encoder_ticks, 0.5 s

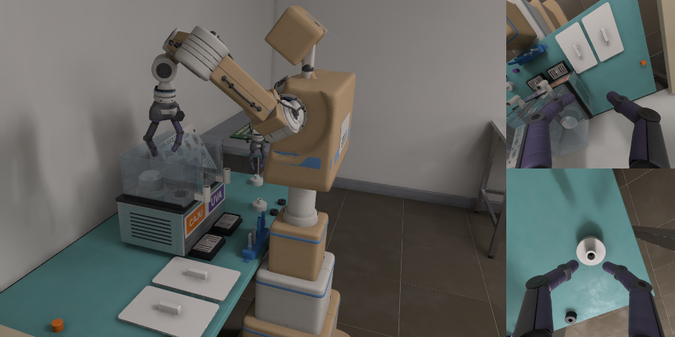R joints 78 54 -126 55 -45 18 -139, 365 -563 97, 0 0 -100, -50 -87 0, 36, tips 0 -27 146, 0 26 146. L joints 150 45 -128 115 -77 36 37, 348 329 474, 8 -3 -100, 42 91 0, 48, tips 0 33 146, 0 -32 146. Torso joints 589. Base. Camera -263 1301 868, 30 -88 -37, -94 -34 3
2931,2660,611,2677,1535,2248,470,36,0,-27,146,0,26,146,3759,2555,592,3358,1174,2456,2472,48,0,33,146,0,-32,146,589,0,0,2048

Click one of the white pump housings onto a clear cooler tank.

2919,2654,610,2664,1544,2253,470,37,0,-27,146,0,26,146,3760,2557,591,3358,1173,2455,2470,49,0,33,145,0,-32,146,589,0,0,2049
